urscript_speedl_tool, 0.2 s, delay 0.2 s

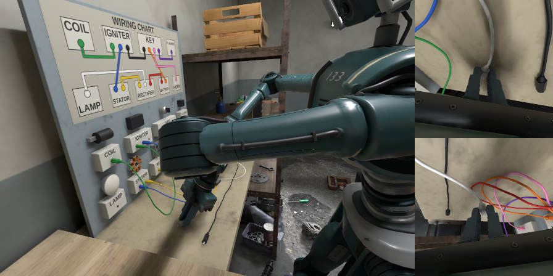R 54 389 912, -12 81 57, -97 4 -26, 13. L -98 445 531, -50 86 -12, 60 24 -76, 13. Base. Camera 471, -2 32 95, 100 6 0

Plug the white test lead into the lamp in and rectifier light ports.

speedl(in_tool([0.072, 0.137, -0.094, -0.36, -0.03, -0.57]), a=5) # right
rq_move(255) # right
speedl(in_tool([-0.051, 0.014, 0.000, 0.54, 0.19, 0.45]), a=5) # left
rq_move(255) # left
set_base([0.000, 0.000, 0.00])
